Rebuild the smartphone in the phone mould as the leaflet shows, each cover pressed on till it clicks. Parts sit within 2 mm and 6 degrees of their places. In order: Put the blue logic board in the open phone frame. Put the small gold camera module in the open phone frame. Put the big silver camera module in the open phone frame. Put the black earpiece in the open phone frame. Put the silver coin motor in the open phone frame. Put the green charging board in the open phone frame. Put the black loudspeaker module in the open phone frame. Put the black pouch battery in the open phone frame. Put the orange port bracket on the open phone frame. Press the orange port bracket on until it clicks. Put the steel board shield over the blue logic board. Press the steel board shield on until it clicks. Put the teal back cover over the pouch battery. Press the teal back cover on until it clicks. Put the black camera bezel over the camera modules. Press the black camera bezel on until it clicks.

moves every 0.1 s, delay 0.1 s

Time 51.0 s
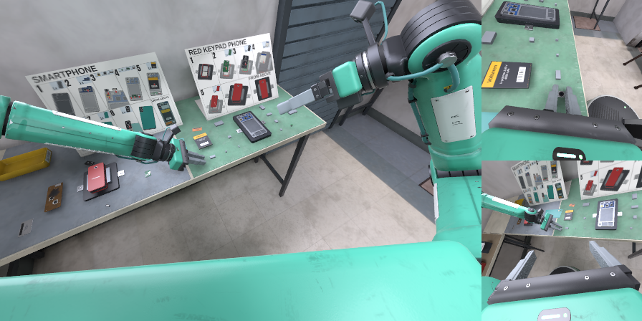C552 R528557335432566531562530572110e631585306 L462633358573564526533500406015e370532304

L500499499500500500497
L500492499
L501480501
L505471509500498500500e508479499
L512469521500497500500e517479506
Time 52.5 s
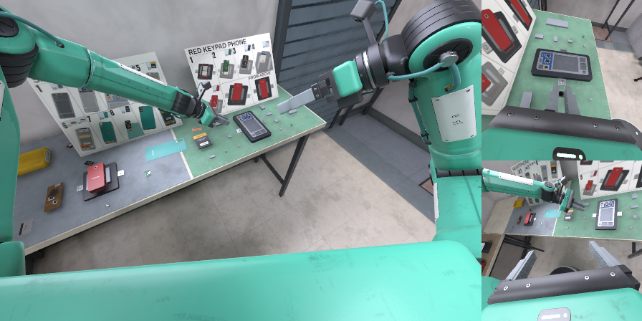C552 R527557335432567531562530572110e630585306 L486617400570563533542500409012e408522323

L522504541501497500500e537527516
L520510538501497500500e535534515
L514516528500497499500e527534511
L506518513e512529507
L500514503501499500500
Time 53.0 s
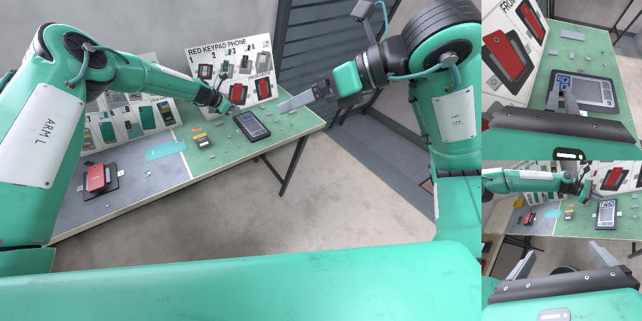C552 R527557335432566531562530572110e630585306 L498621421569563536547500412012e427536330

L498506499
hold
L499500498
hold
hold
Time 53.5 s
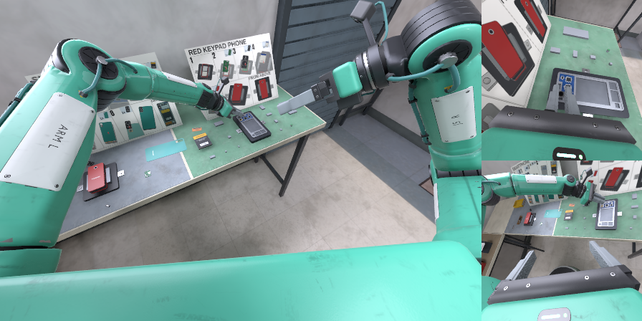C552 R527558335432566531562530572110e630585306 L498625422568563537548500412012e427540331

hold
hold
L498502499500499500500
L497506499500498500500
L498506499
L499504499
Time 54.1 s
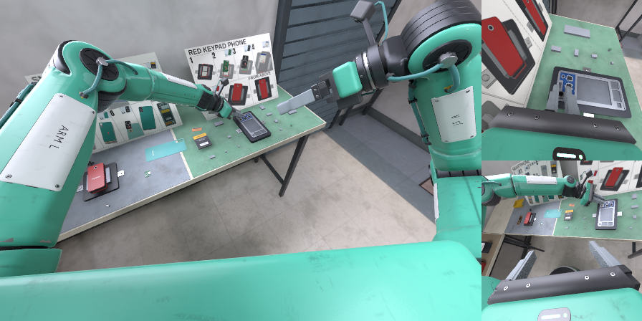C552 R527558335432566531562530572110e630585306 L498627422567563538549500413012e427541331

hold
hold
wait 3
L499498498
L499498498500501500500
hold
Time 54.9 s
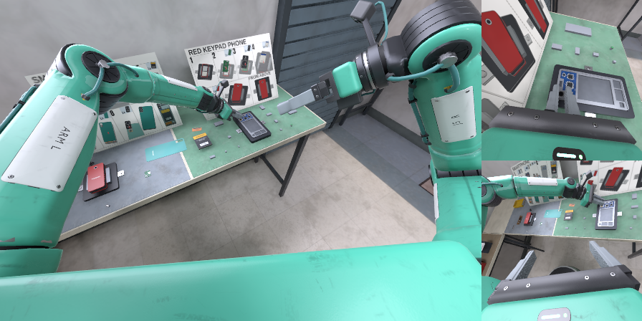C552 R527558335432566531562530572110e630585306 L498628422567563538549500413012e427542331

hold
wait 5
L500499499500500499507
hold
hold
hold
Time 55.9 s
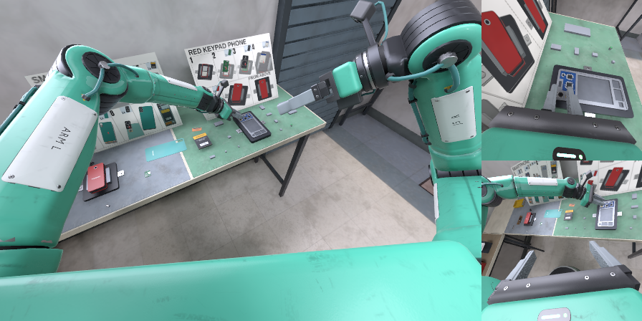C552 R527558335432566531562530572110e630585306 L498628422568563538548500413019e427542331

L499499498
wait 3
L495486496500498500509
L490474492500496501500
L478474481500492501500
L468483469500489500500
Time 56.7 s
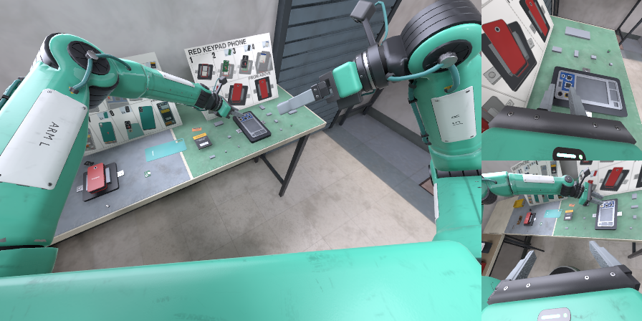C552 R527558335432566531562530572110e630585306 L496623420567563540551500414028e424536330

L462490463500488500500
L461496462500488500500
L461499462500488500500
L462501462500489500500e439517476
L463500462500489500500e435530471
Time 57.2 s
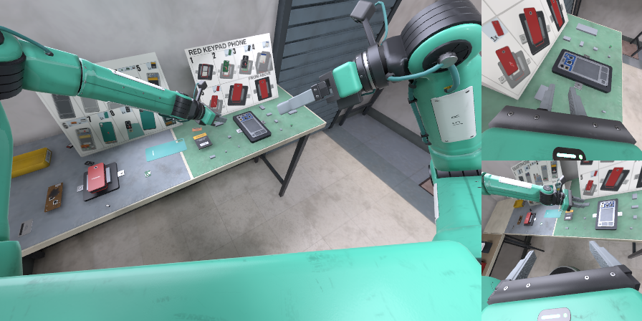C552 R528558335432566531562530572110e630585306 L477618402556563554569501428028e396526320

L462500461499488500500e435539465
L462499461499488500500e441544461
L462499462500489500500e450538459
L461499462500490500500e460525459
L462499462500490500500e466513459
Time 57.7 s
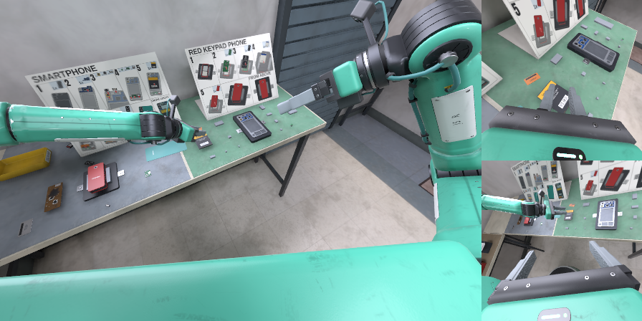C552 R528557335432566531562530572110e631585306 L454618380541564565584501446028e358548295

L463500462500491500500e471509459
L463500462500493500500e472507455
L463500462500495499500
L463500462500496499500e476512445
L463500461499497500500e479513441
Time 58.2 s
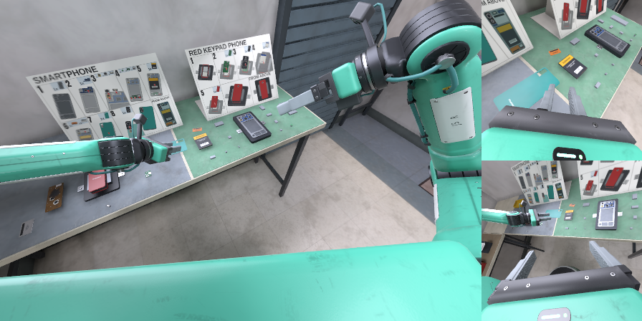C552 R528558335432566531562530572110e631585306 L435619361532564570591500458028e345553274

L463499461499497500500e482508438
L464499462500498500500
L464500462500498500500
L464500462500498500500
L464499461500498500500
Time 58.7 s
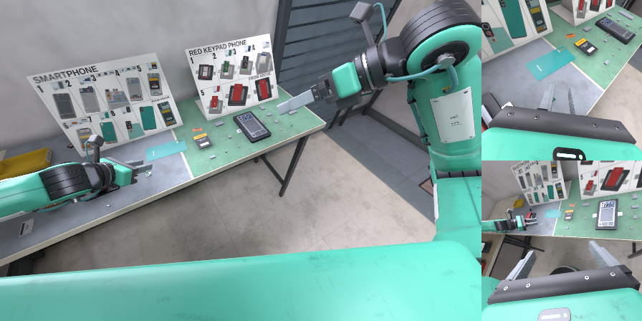C552 R528558336432566531562530572110e631585306 L412619338528564571593500463028e336558230

L464499461500497500500e510508428
L464502462500497500500e515506431
L466507464500498500500
L469513468500497500500
L480518480
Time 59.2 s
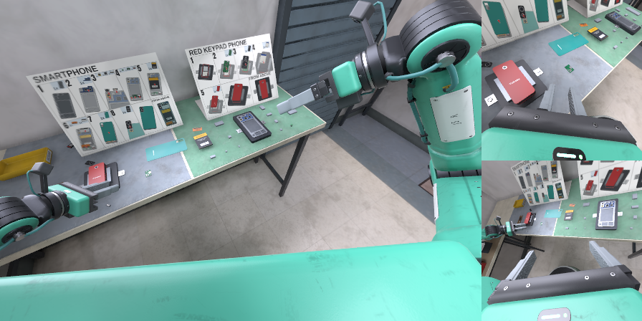C552 R528557336432566531562530572110e631585307 L394621319525564572594500467028e342559200

L492520491500498500500
L498513497
L500503499
hold
L501499499
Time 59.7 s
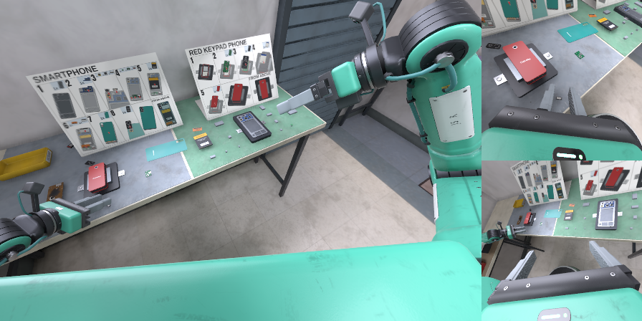C552 R528558336432567531562530572110e631585307 L388628314523564573595500470028e344559193

hold
hold
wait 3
L501499500
hold
L501499499
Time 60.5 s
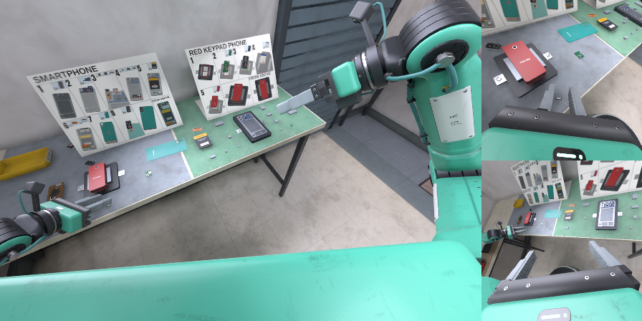C552 R528558336432567531562530572110e631585307 L389628314523564573595500470028e344559194

hold
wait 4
L499506498500499501500
L497513496500498501500
L498513497
L499510498
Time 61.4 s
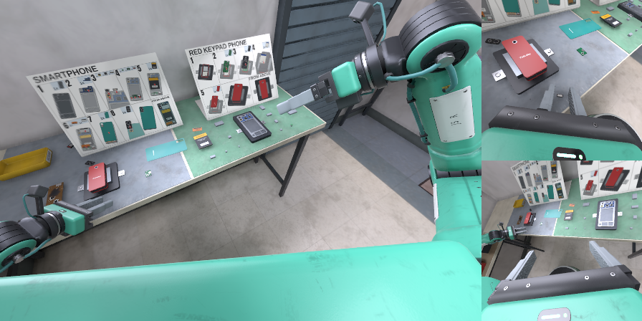C552 R528558336432567531562530572110e631585307 L388633313521564574596501472028e344561194

L500505499
hold
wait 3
L501500499
L501501499
hold
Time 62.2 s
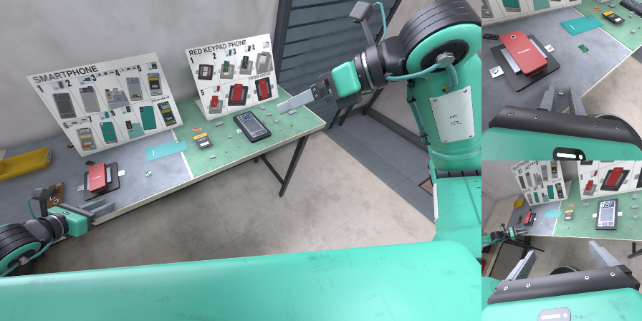C552 R528558336432567531562530572110e631585307 L388634313521564574596501472028e344562194

hold
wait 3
L500500499500500500497
L500499499
L500498500499500500497
hold
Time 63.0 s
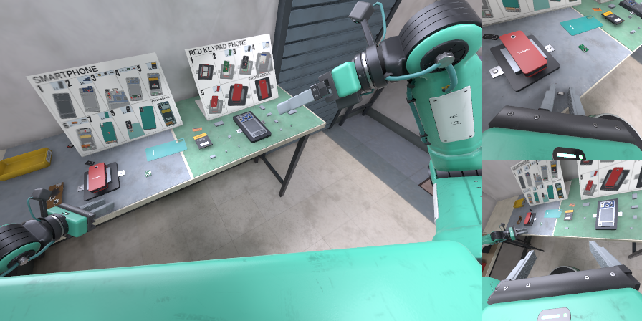C552 R528558336432567531562530572110e631585307 L388634313521564573596500472022e344562194

L500499499500500500497
hold
L501499499500500500497
hold
L501499499500500500497
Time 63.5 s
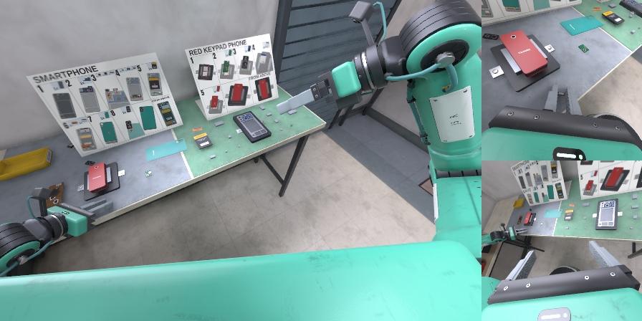C552 R528558336432567531562530572110e631585307 L388634313521565573596500472016e344561194

hold
L500499499501500500497
hold
L501491500500499500500
L502477501499498501500
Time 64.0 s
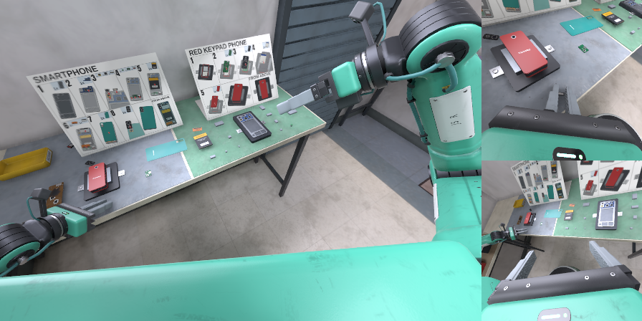C552 R528558336432567531562530572110e631585307 L388634313521564574596500472013e344562194

L507469509498496501500
L516468522496494501500
L523476534493493502500
L527488540492493502500
L530497542492493502500
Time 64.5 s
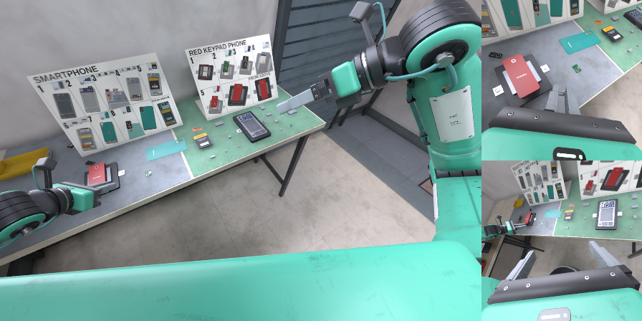C552 R528558336432567531562530572110e631585307 L395620325513571570598500481013e340562206

L531500542492493501500
L531500542491493501500
L531499541491492501500
L532499541492492501500e523479585
L532500542492493500500e530480578
